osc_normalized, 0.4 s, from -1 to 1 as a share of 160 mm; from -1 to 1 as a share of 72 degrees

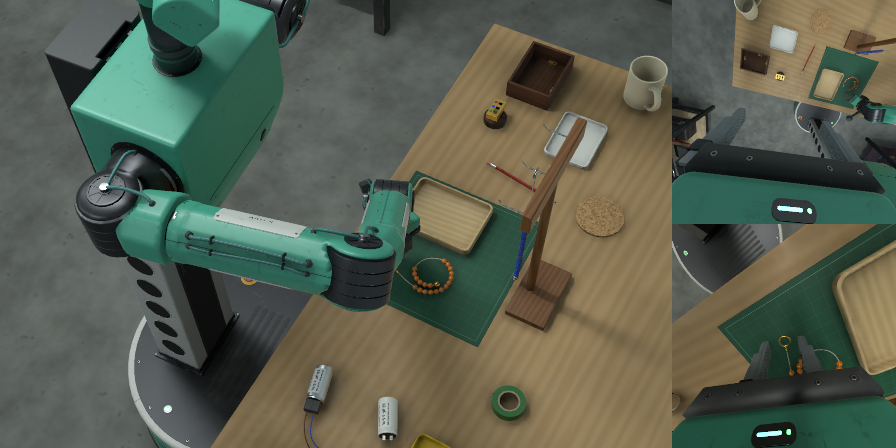R 390 92 31, 0 0 -100, 40 92 0, 40. L 451 516 560, 0 0 -100, 0 -100 0, 110. Base. Camera 840 -857 1722, -29 48 -83, 89 44 -5

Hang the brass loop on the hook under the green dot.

[0.014, -0.013, -0.056, 0.000, 0.000, -0.003, 0.27, 0.000, 0.000, 0.000, 0.000, 0.000, 0.000, -1.00, 0.000, 0.000, 0.000]
